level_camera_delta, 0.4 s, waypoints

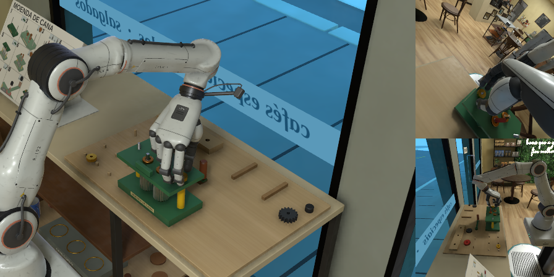R -17 1021 1323, 0 100 0, -45 0 -89, 38, tips 22 37 176, 34 96 178, 9 96 178, -14 58 87, -31 56 81. Base. Camera 1176, 3 57 82, 100 -5 0

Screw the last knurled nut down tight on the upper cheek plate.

R487441511500473500505t500497500i501502500m500503500r500500505l501501502 B500500500
